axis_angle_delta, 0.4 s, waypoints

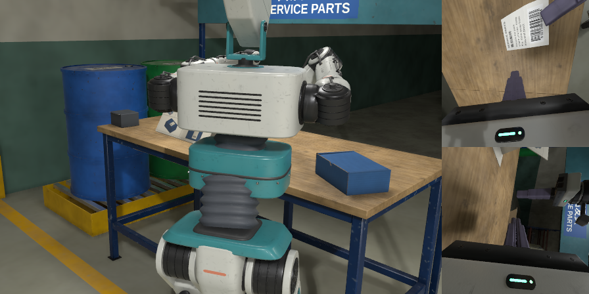R 550 43 173, 98 4 -19, 19 -8 98, 0. L 671 119 165, 19 -8 -98, -90 38 -21, 0. Base. Camera -1134 -356 542, 91 32 -26, 34 -94 1

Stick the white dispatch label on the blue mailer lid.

right position: 0.0 0.0 0.0; rotation: -0.24 0.00 -0.97 0.1; gripper: 0.0
left position: 0.0 0.0 0.0; rotation: -0.57 -0.82 0.01 0.2
base: -2.4 0.3 -13.3
